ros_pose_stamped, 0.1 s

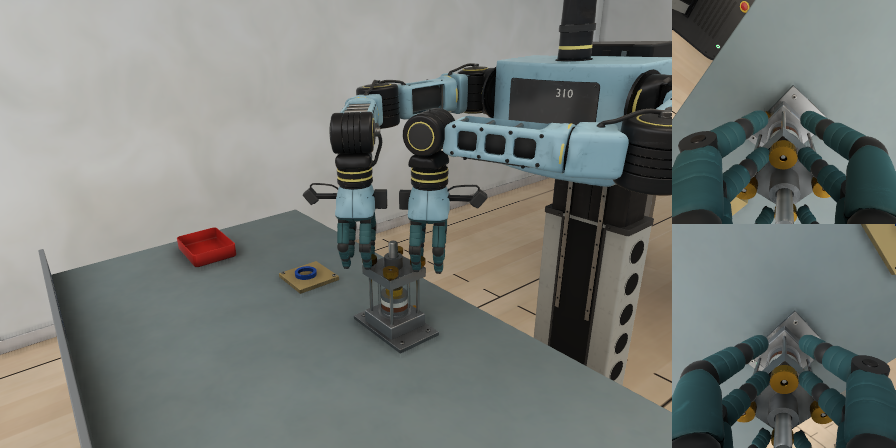R 566 -47 144, 0 0 -100, -69 -72 0, 25, tips 19 -21 131, 19 20 131, -19 21 131, -19 -21 131. L 481 41 144, 0 0 -100, 74 67 0, 26, tips 19 21 131, 19 -21 131, -19 -20 131, -19 21 131. Base. Camera 1025 622 530, -49 -79 -37, -83 55 -6
right_pose: {position: {x: 0.5662, y: -0.0468, z: 0.1441}, orientation: {x: -0.928, y: 0.372, z: -0.002, w: 0.002}}
right_gripper: {position: 0.0248}
right_thumb: {thumb_x: 0.0186, thumb_y: -0.0206, thumb_z: 0.1307}
right_index: {index_x: 0.0186, index_y: 0.0204, index_z: 0.1305}
right_middle: {middle_x: -0.0186, middle_y: 0.0213, middle_z: 0.1307}
right_ring: {ring_x: -0.0186, ring_y: -0.0211, ring_z: 0.1309}
left_pose: {position: {x: 0.4805, y: 0.0414, z: 0.1436}, orientation: {x: 0.406, y: 0.914, z: -0.002, w: 0.001}}
left_gripper: {position: 0.0264}
left_thumb: {thumb_x: 0.0186, thumb_y: 0.0214, thumb_z: 0.1311}
left_index: {index_x: 0.0186, index_y: -0.0212, index_z: 0.1312}
left_middle: {middle_x: -0.0186, middle_y: -0.0204, middle_z: 0.1305}
left_ring: {ring_x: -0.0186, ring_y: 0.0209, ring_z: 0.1309}
base: {forward: 0.0000, left: 0.0000, turn_left: 0.000}

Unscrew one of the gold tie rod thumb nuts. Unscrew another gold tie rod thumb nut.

right_pose: {position: {x: 0.5550, y: -0.0517, z: 0.1434}, orientation: {x: -0.754, y: 0.657, z: 0.001, w: 0.000}}
right_gripper: {position: 0.0255}
right_thumb: {thumb_x: 0.0186, thumb_y: -0.0204, thumb_z: 0.1306}
right_index: {index_x: 0.0186, index_y: 0.0212, index_z: 0.1307}
right_middle: {middle_x: -0.0186, middle_y: 0.0212, middle_z: 0.1307}
left_pose: {position: {x: 0.4910, y: 0.0462, z: 0.1435}, orientation: {x: 0.665, y: 0.747, z: 0.002, w: -0.001}}
left_gripper: {position: 0.0266}
left_thumb: {thumb_x: 0.0186, thumb_y: 0.0215, thumb_z: 0.1310}
left_index: {index_x: 0.0186, index_y: -0.0214, index_z: 0.1312}
left_middle: {middle_x: -0.0186, middle_y: -0.0207, middle_z: 0.1303}
left_ring: {ring_x: -0.0186, ring_y: 0.0209, ring_z: 0.1306}
base: {forward: -0.0001, left: -0.0001, turn_left: 0.000}
